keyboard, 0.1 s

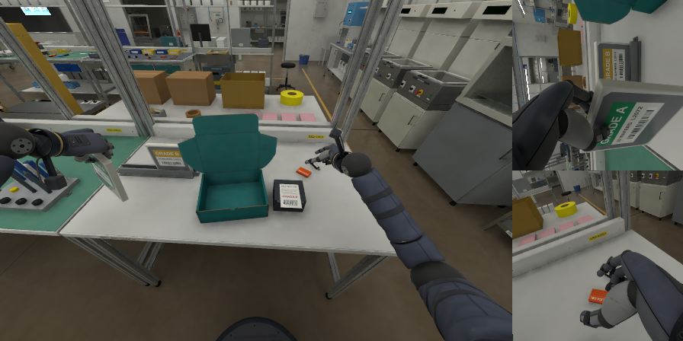R 232 428 542, -56 66 50, 66 -1 75, 43, tips 15 7 125, 15 87 126, 6 44 75, -10 40 66, -21 39 59. L -502 341 428, -51 75 42, -67 -4 -74, 15, tips 16 -30 124, 24 -59 125, 5 -59 124, -10 -43 56, -22 -42 51. Base. Camera 593, 0 68 73, 100 0 0

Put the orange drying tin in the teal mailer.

R> d4 f20 w11 k1 l2 L> d23 r2 s7 k1 e2 j1 x15
